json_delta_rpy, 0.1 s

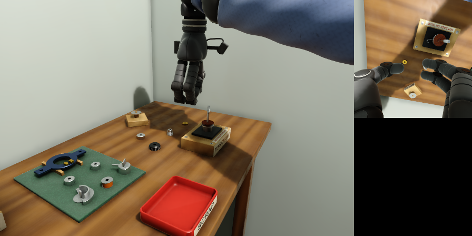R 878 -60 90, 2 0 -100, -77 64 -2, 38, tips 0 -32 159, 15 30 160, -15 29 160. Base. Camera 287 188 289, 88 -31 -37, -33 -94 1

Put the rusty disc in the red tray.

{"arm": {"position": {"x": -18.1, "y": -1.6, "z": -1.2}, "rotation": {"roll": -0.1, "pitch": 0.0, "yaw": 1.1}}}
